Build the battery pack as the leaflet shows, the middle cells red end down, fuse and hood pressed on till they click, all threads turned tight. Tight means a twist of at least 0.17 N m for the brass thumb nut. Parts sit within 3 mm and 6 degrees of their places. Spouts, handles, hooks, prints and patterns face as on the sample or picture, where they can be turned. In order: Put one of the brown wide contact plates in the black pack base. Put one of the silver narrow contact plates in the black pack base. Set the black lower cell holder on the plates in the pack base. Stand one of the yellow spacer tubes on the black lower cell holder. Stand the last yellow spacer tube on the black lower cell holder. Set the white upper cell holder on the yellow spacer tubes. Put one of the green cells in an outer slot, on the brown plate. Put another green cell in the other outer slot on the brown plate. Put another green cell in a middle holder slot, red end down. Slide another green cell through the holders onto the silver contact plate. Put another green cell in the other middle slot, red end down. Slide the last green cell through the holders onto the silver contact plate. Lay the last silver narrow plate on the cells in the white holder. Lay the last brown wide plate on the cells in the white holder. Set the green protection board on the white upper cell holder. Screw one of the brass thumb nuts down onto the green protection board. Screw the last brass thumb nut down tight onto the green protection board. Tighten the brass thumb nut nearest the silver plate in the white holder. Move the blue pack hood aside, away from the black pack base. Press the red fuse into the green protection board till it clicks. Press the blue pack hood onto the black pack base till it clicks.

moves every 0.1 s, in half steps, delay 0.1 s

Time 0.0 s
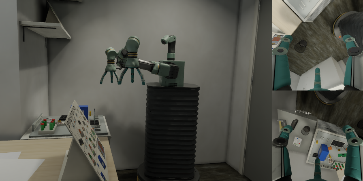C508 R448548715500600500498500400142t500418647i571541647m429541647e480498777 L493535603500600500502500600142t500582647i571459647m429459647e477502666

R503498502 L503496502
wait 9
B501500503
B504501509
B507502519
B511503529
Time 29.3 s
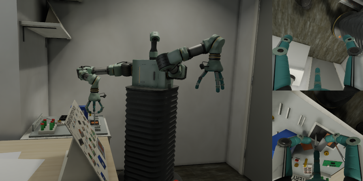C508 R425601655500600500521500402044t500473634i529513635m471513635e391530716 L602535554500600500413500550142t500582647i571459647m429459647e539502570

R502554501
R502532501
R502514501
R502506501
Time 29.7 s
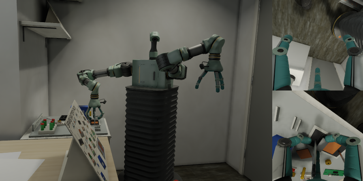C508 R425610655500600500521500402044t500473634i529513635m471513635e393538716 L602535554500600500413500550142t500582647i571459647m429459647e539502570

hold
R502500501
hold
hold
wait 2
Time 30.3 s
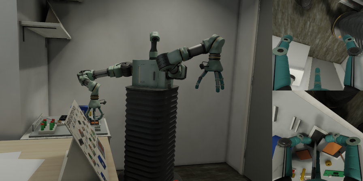C508 R425611655500600500521500402044t500473634i529513635m471513635e393538716 L602535554500600500413500550142t500582647i571459647m429459647e539502570

hold
R502498501
hold
R499498502
hold
hold
R502498501
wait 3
R503498502500502500500
R503500502t500498501i493500498m507500498e502510501
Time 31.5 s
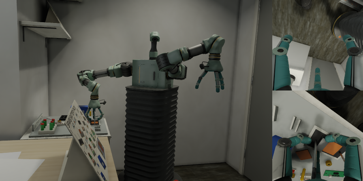C508 R425611655500600500521500402044t500473634i529513635m471513635e393538716 L602535554500600500413500550142t500582647i571459647m429459647e539502570

Rt500497501i495500499m505501499
R503502502t500496501i496501499m504501499
R502500501t500497501i497501499m503501499
Rt500498501i497501499m502501499
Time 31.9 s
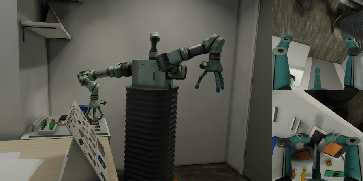C508 R425612656500600500520500402047t500469635i529514636m471514636e393539717 L602535554500600500413500550142t500582647i571459647m429459647e539502570

R502500501i498501499
R502502501t500499500
Rt500499500i499501500m502501500
hold
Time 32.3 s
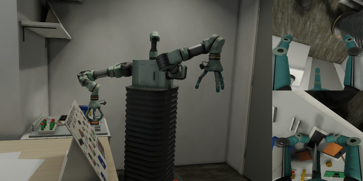C508 R425612656500600500520500402049t500468636i529515635m471515636e393540717 L602535554500600500413500550142t500582647i571459647m429459647e539502570

R500500503t500499500m501501500
R502498504
R501498506
hold
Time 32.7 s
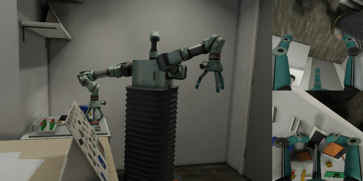C508 R425612656500600500520500402050t500467636i529516636m471516636e393540717 L602535554500600500413500550142t500582647i571459647m429459647e539502570

hold
hold
R502498501
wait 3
R500498503
hold
hold
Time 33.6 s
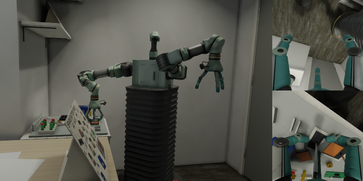C508 R425612656500600500520500402051t500467636i529516636m471517636e393540717 L602535554500600500413500550142t500582647i571459647m429459647e539502570

hold
R502496501
R502492501
R502488501i500501500m500500501
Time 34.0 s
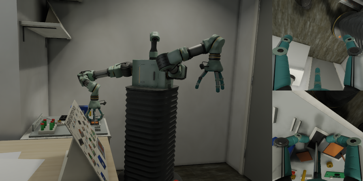C508 R425612656500600500520500402051t500467636i529516636m471517636e393540718 L602535554500600500413500550142t500582647i571459647m429459647e539502570

R502486501t500498501i501501501m499501501
R502484501i503502502m498501502
R502484501m498501501
R502484501
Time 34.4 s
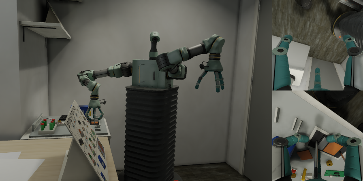C508 R425611656500600500520500402054t500465637i530518637m470518637e393539718 L602535554500600500413500550142t500582647i571459647m429459647e539502570

R502486501
hold
hold
hold
